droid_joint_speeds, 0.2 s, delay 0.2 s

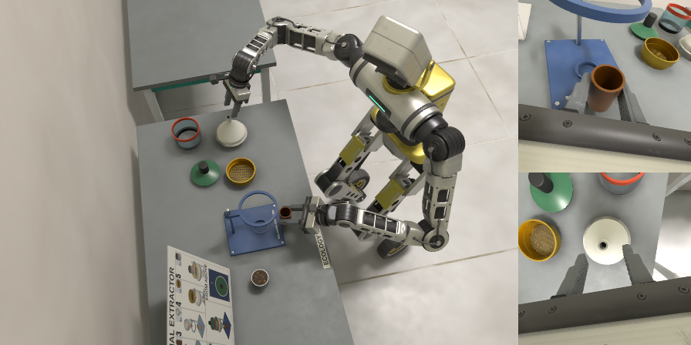R joints 56 67 -39 112 -108 97 40, 455 -347 162, 32 -3 -95, -9 -100 0, 50. L joints 19 32 -29 115 -134 47 -7, 497 71 81, 64 -65 -42, -71 -70 0, 38. Torso joints 321. Base. Camera 839 631 1482, -22 -46 -86, -86 52 -6

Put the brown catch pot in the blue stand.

[0.00, -0.01, 0.00, 0.00, 0.00, 0.01, 0.00, 0.55, 0.09, -0.07, -0.05, -0.17, 0.03, -0.04, -0.07, 1.00, 0.000, 0.000, 0.000, 0.00]
